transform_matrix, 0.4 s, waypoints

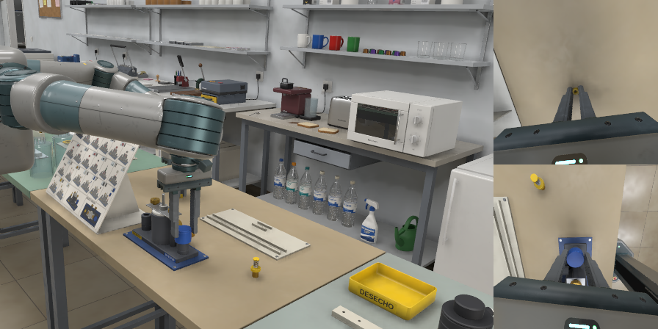R 389 -376 86, 0 0 -100, -99 16 0, 41. L 642 10 17, 0 0 -100, 100 0 0, 15. Base. Camera -244 -1275 590, 66 70 -28, 74 -67 5
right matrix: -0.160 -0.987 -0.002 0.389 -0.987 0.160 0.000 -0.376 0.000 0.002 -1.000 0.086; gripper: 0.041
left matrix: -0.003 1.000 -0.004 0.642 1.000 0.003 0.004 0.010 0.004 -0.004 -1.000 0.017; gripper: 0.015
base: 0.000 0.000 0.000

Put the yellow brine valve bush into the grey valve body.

right matrix: -0.789 -0.615 -0.003 0.386 -0.615 0.789 0.002 -0.373 0.001 0.003 -1.000 0.086; gripper: 0.035
left matrix: -0.002 1.000 -0.004 0.642 1.000 0.002 0.003 0.010 0.003 -0.004 -1.000 0.017; gripper: 0.009
base: 0.000 0.000 0.001
